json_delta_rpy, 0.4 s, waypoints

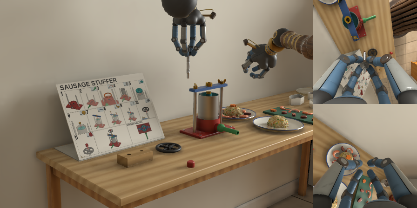R 582 -499 248, 70 -37 -61, -41 -91 8, 28, tips 0 -24 179, 24 0 179, 0 24 179, -23 0 179. L 624 -39 373, -1 1 -100, -96 -30 0, 20, tips 0 20 178, 21 0 178, 0 -20 179, -19 0 178. Base. Camera -421 1427 591, 62 -75 -24, -77 -64 0

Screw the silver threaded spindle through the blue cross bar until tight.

{"right": {"position": {"x": 0.1, "y": -0.3, "z": -0.1}, "thumb": {"thumb_x": 0.0, "thumb_y": 0.2, "thumb_z": 0.1}, "middle": {"middle_x": 0.0, "middle_y": 0.1, "middle_z": 0.0}, "ring": {"ring_x": -0.1, "ring_y": 0.0, "ring_z": 0.0}}, "left": {"position": {"x": 0.3, "y": -88.8, "z": -9.5}, "rotation": {"roll": -0.2, "pitch": -0.3, "yaw": 30.6}, "grip": 0.03, "thumb": {"thumb_x": 0.0, "thumb_y": -28.4, "thumb_z": -18.9}, "index": {"index_x": -39.1, "index_y": 1.6, "index_z": -28.1}, "middle": {"middle_x": 1.5, "middle_y": 41.0, "middle_z": -31.0}, "ring": {"ring_x": 38.9, "ring_y": -0.6, "ring_z": -29.0}}, "base": {"forward": 0.1, "left": -0.1, "turn_left": 0.0}}
